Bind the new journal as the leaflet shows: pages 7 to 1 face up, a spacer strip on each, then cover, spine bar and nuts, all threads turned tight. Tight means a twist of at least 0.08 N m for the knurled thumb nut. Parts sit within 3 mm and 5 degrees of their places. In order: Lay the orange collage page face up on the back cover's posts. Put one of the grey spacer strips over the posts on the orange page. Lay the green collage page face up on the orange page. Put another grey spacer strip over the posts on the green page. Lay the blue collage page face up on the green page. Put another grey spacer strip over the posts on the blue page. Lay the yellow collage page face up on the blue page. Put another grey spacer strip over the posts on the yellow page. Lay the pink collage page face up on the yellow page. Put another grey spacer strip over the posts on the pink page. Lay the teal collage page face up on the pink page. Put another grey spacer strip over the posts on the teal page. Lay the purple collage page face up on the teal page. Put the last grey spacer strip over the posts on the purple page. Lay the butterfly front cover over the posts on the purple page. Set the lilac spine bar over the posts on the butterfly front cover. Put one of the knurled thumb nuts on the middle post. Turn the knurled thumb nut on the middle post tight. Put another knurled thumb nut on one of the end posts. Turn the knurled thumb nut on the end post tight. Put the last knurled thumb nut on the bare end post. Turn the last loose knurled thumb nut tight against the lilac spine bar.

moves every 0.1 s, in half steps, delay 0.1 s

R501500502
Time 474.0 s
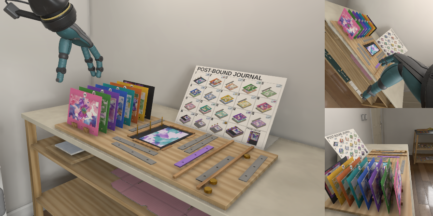C516 R456525396500600500552500585080t513490603i518589604m503590605e370494383

B503498499
B511494496
B522488492
B532481489
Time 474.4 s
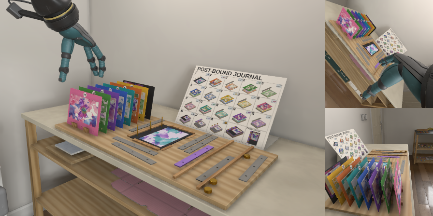C516 R458525397500600500553500585080t513490603i518589604m503590605e371494384

B541475486
B548472483
B552469481
B555467480
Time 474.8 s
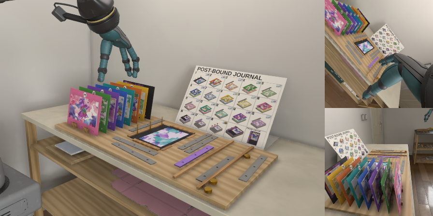C516 R479525403500600500556500583080t513490603i518589604m503590605e389494393

B555467480
B553468480
B549471482
B543475485
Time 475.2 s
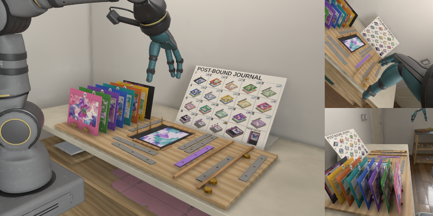C516 R502525407500600500561500579080t513490603i518589604m503590605e414494404

B535480488
B525485491
B514492495
hold
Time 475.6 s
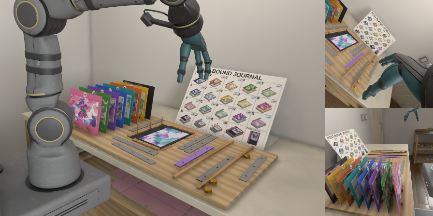C516 R520525411500600500564500577080t513490603i518589604m503590605e431494410

hold
hold
hold
hold
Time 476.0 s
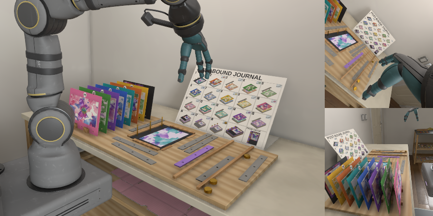C516 R520525411500600500564500577080t513490603i518589604m503590605e432494411

hold
R483510551503500505500t500502501i500498501m500498500
R466520603505500508500t500507501i500493501m500492500
R450528644508500512500t500511501i500489501m500488500
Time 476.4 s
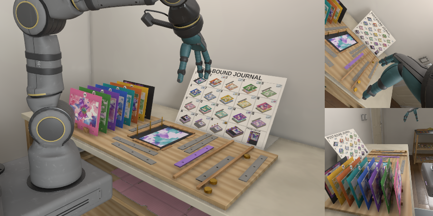C516 R519526414499600501564500577080t513491604i518588605m503588605e432494411

R443532660508500512500t500512500i500488500m500488500
R443534663509500513500t500512500i500489500m500488500
R444534664509500513500t500512500i500489500m500488500
R442534665510500515500t500514500i500488500m500488500
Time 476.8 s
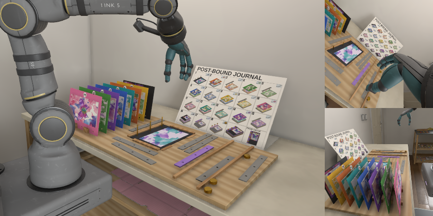C516 R510531439492600505564501577054t513506604i518572606m503573605e423495409

R442534665509500513500t500513500i500489500m500488500
R441534664509500513500t500511500i500488500m500488500
R444534664510500512500t500509500i500494500m500495500
R442534665511500514500t500503500i500494500m500494500
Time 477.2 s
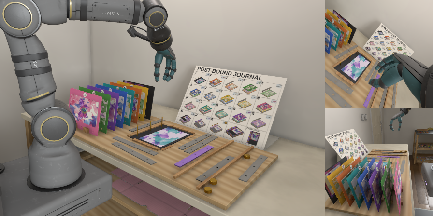C516 R500536466485598509564503577025t513520605i518558606m503558605e421496409

R444534664511500514500t500501500i500498500m500499500
R442534665511502514500t501507498i500493498m500496499
R442534665511502514500t500502500i500499500m500499500
R442534665511500514500t500506498i500495499m500497499
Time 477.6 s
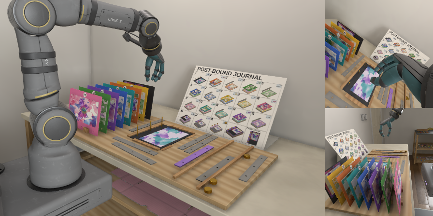C516 R491542492477596514564504577015t513525604i518552605m503555605e426495413

R442534665511500514500t501512496i500492497m500495498
R444534664510500512500t500498500i500502500m500500501
R442534665510500512500m500502501
R442534665511500514500t499492503
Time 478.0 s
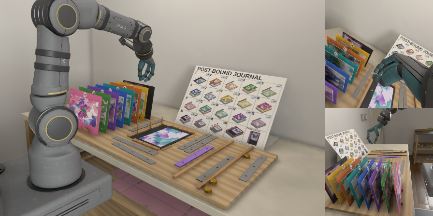C516 R483547515471594518564505577005t514532602i518548603m503551604e436495421

R442536665511500514500
R440548658510502512500
R439558642509502511500
R453550597
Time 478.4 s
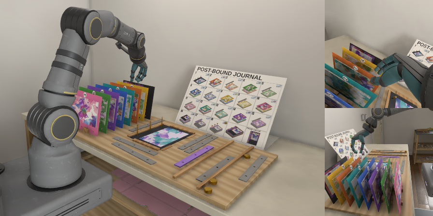C516 R471553544464590523564506577017t513524605i518554605m503554605e448499436

R474530552
hold
hold
hold
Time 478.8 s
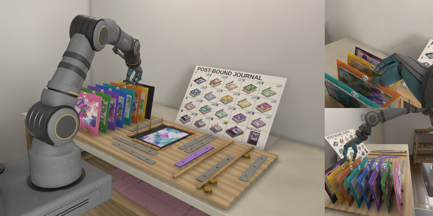C516 R467558554462589525564506577017t513524605i518554605m503554605e450504445

R503500501
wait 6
R504498500
hold
hold
hold
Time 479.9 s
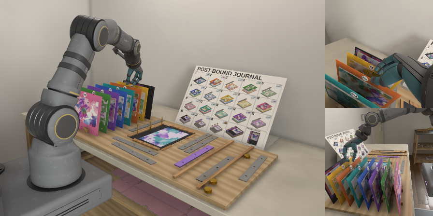C516 R467558554462589525564506577017t513524605i518554605m503554605e450504445

R496516493
R488534489498500501500
R488542489
R491538489
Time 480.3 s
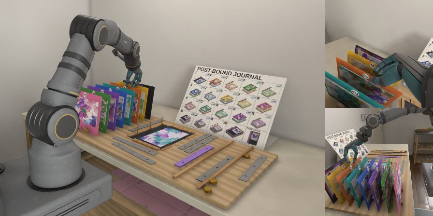C516 R466561553462589525564506577017t513524605i518554605m503554605e450504445

R496526493
hold
hold
hold
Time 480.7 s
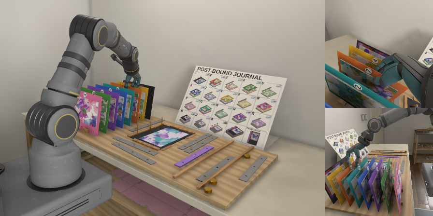C516 R465565552462589525564506577017t513524605i518554605m504554605e450504445

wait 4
R501502502
hold
hold
Rt500505499i500498500m500497500
Rt500507499i500496500m500495500
Rt500506500m500495500
Rt500504500i500496500m500495500
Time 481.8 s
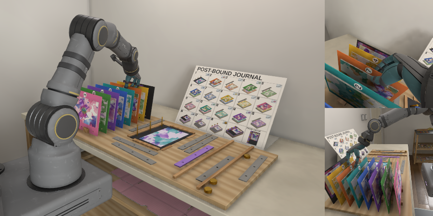C516 R465566552462589524564506577011t513528604i518552605m504551605e450504445

R502498499t500504500i500496500m500495500
Rt500505500i500496500m500495500
Ri500495500m500495500
Rt500499500i500495500
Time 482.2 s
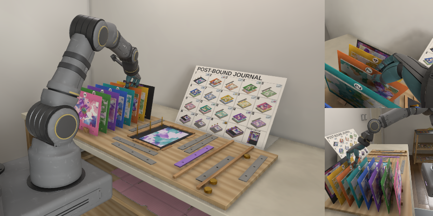C516 R465566552462589524564507577002t513532605i518548605m504545605e450504445

Ri500495500m500499499
Rt501515494i499493496m500495497
Rt503529486i499486492m500492495
Rt505537479i498481488m501489494
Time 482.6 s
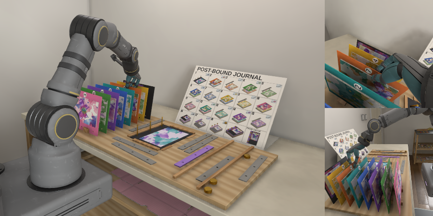C516 R465566552462589524564506577000t513532605i518543605m503543605e450504445

Rt505534480
Rm502489493
Rm503488493
hold
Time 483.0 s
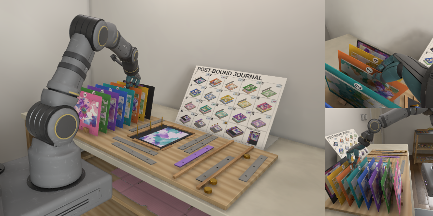C516 R465566552462589524564507577000t513535604i518543605m503543605e450504445

hold
Rt506532480
hold
Rt505532481
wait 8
R502496499
hold
hold
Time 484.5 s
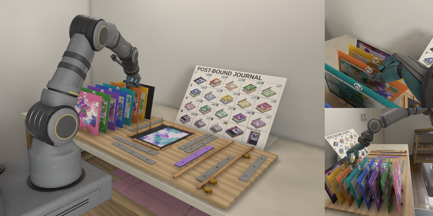C516 R465566552462589524564506577000t513535604i518543605m503543605e450504445

hold
hold
R504474502
R511448502
R534420490
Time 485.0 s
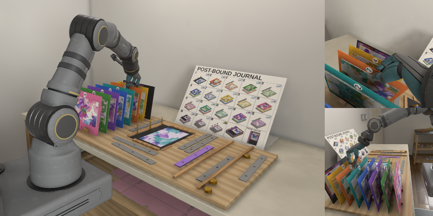C516 R465565552462589524564506577000t513535604i518543605m503543605e450504445

R562406470
R589408446
R604420426
R614444410
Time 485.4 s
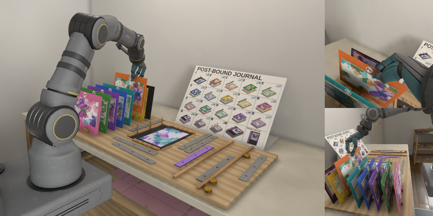C516 R473552549462589525564506577000t513535604i518543605m503543605e451502442

R616464399
R616480392
R618492388
R617498387500502504500
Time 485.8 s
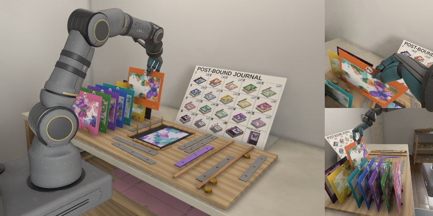C516 R491544534462589525564506577000t513535604i518543605m503543605e453500434

R611504388499508510500
R593514400498520523500
R569526415496532534500
R549534433495540544500
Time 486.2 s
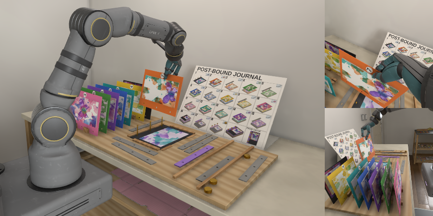C516 R508545516459587526567509574000t513535604i518543605m503543605e456500428

R535538444494544547500
R530540450495546548500e517504486
R525540451495546548500
R525540451494548549500
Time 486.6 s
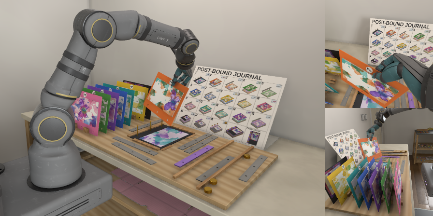C516 R515550506445576535577529557000t513535604i518543605m503543605e458500427

R524540452494548549500
R522542453494548549500
R522542453495546548500
R522542453495546548500
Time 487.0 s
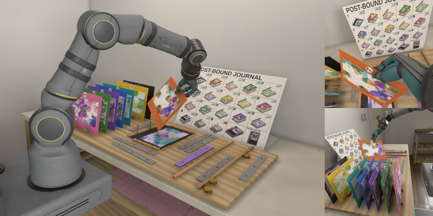C516 R518556499438561549578552535000t513535604i518543605m503543605e461501425

R524540452495546548500
R522540453495546548500
R519542452495546548500
R519546452494546547500
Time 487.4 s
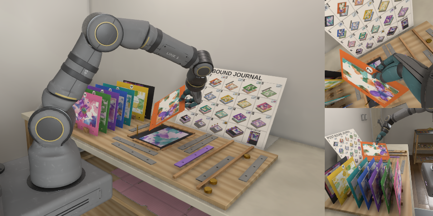C516 R522562492438545564568572514000t513535604i518543605m503543605e464502424

R517550453494546549500
R516558454494548549500
R513566458495548548500
R510580460495548548500
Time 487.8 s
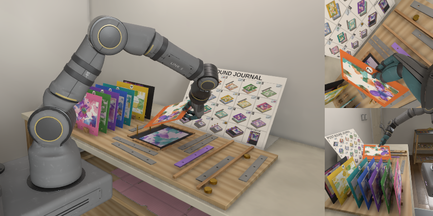C516 R525570485446532578547588496000t513535604i518543605m503543605e467504422

R508584464496544545500
R504566473496532534500
hold
hold
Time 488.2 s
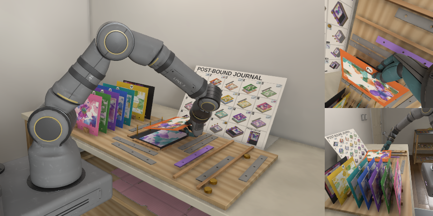C516 R527582479460522589522597486000t513535604i518543605m503543605e472507422

hold
hold
R500500500
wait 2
R500500500
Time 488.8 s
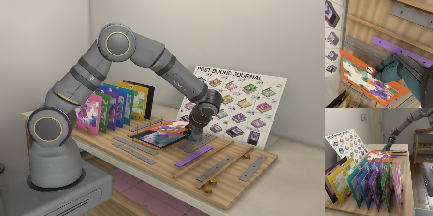C516 R527584479462521590518597484000t513535604i518543605m503543605e472508422

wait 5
R476498515504500500500
R455498529509498499500
R439496539512496500500
R440498541511496498500
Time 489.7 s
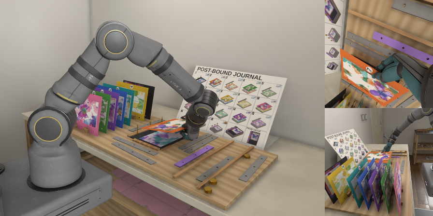C516 R522584481462519590519597487000t513535604i518543605m503543605e471507422

R451500534
R464502525504498500500
R479502516
R488504508
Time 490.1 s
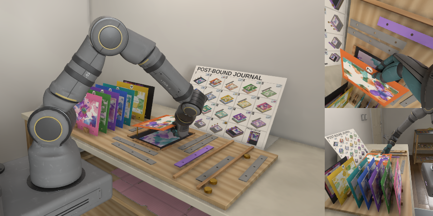C516 R515584486461516591519598491000t513535604i518543605m503543605e467504422

R495508503
R498510501
R499512503
R499510503
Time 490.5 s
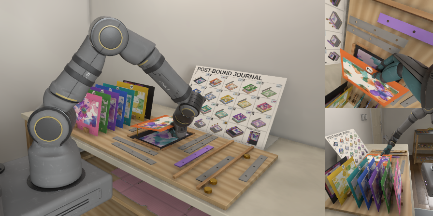C516 R514585487460515591519598492000t513535604i518543605m503542605e467504422

R499508503
R500506500
hold
hold
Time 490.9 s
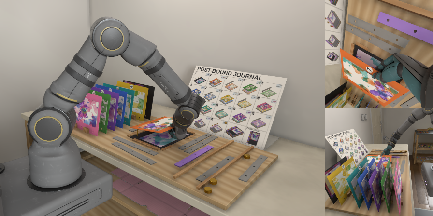C516 R514586487460515590519598492000t513535604i518543605m503543605e468505422

hold
R500508500498500497500
R498514501495500492500
R498520501491500489500
R499520503491500489500
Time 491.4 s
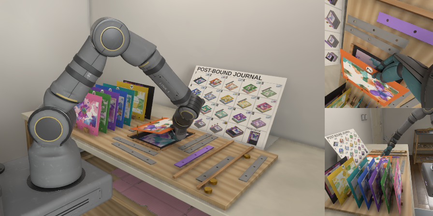C516 R514587487461517590521597491000t513535604i518543605m503542605e468505423

R499516503492500491500
R499514503493500493500
hold
hold
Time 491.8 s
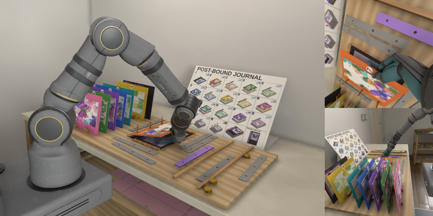C516 R513591488462523589526596486000t513535604i518543605m503542605e467504424

hold
R500500500
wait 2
Rt503517493i499490495m501494497
Rt501500500i500499500m500499500
